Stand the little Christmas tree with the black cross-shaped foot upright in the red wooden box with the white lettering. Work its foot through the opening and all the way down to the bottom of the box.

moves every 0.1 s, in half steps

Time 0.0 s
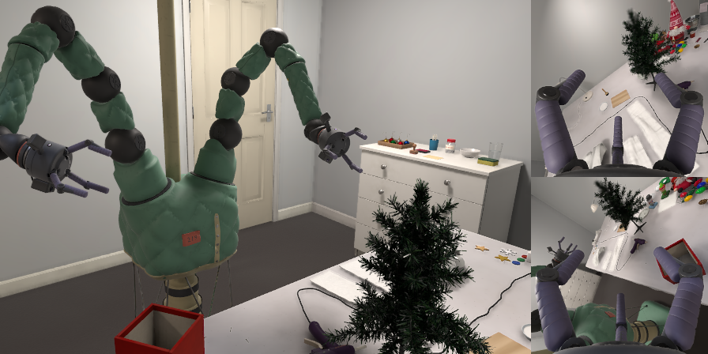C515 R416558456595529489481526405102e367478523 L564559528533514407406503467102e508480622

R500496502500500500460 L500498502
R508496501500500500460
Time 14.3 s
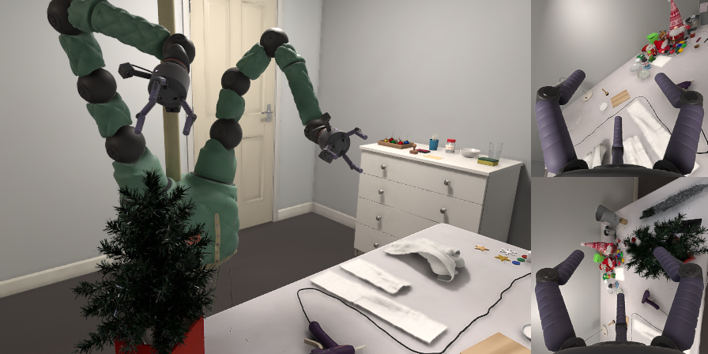C515 R448527453497559419414541532102e371470535 L564559528533514407406503467102e508480622

hold
hold
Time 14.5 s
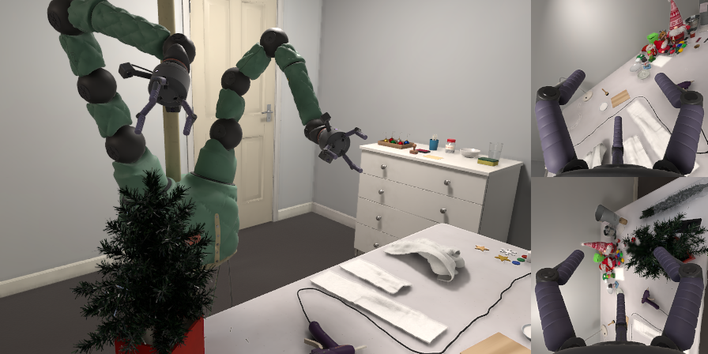C515 R448527453497559419414540532102e372470535 L564559528533514407406503467102e508480622

hold
hold
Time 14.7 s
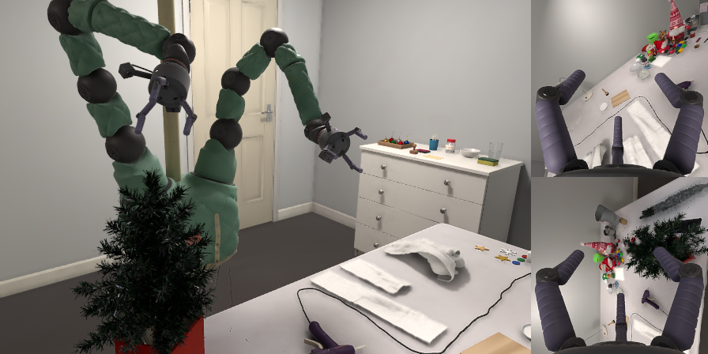C515 R448527453497559419414540532102e372470535 L564559528533514407406503467102e508480622

hold
hold
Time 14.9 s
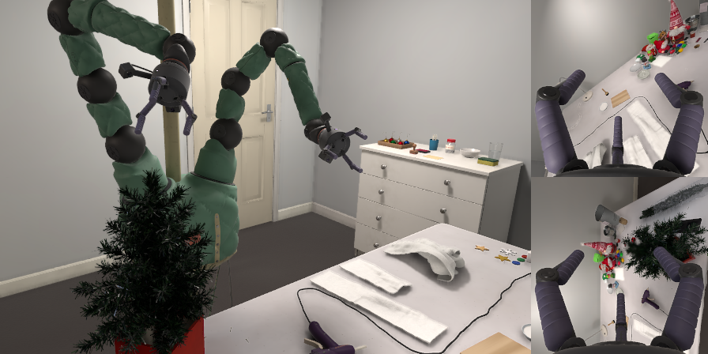C515 R448527453497559419414540532102e372470535 L564559528533514407406503467102e508480623

done
